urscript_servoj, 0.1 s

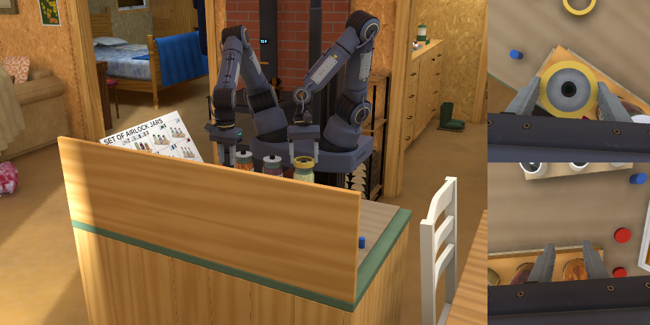R joints -26 41 -13 88 -12 58 22, 506 -95 161, 0 0 -100, 0 -100 0, 36. L joints -27 20 -1 129 -56 42 100, 375 143 158, 30 17 -94, 50 -87 0, 72. Torso joints 589. Base. Camera 1903 857 783, -79 -50 -35, -52 85 -3
servoj([-0.4528, 0.7213, -0.2349, 1.5346, -0.2144, 1.0049, 0.3889]) # right
rq_move(172) # right
servoj([-0.4745, 0.3481, -0.0203, 2.2563, -0.9802, 0.7405, 1.7379]) # left
rq_move(88) # left
set_torso([0.589])
set_base([0.000, 0.000, 0.0000])

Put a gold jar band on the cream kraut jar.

servoj([-0.4752, 0.3604, -0.0275, 2.2618, -0.9975, 0.7261, 1.7561]) # left
rq_move(111) # left
set_base([0.000, 0.000, 0.0004])
